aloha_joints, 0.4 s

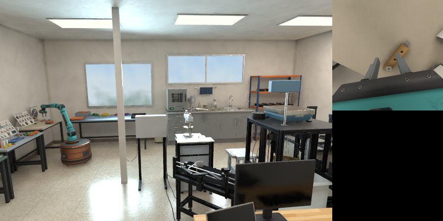R joints 42 17 78 0 85 15, 638 -512 110, -1 0 -100, 83 55 0, 46. Base. Camera -508 4426 897, -33 -93 -16, -94 33 -1
[0.726, 0.300, 1.366, -0.001, 1.478, 0.258, 0.41, 0.000, 0.000, 0.000]

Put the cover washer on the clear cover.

[0.765, 0.437, 1.218, 0.002, 1.482, 0.226, 0.41, 0.000, 0.000, 0.000]
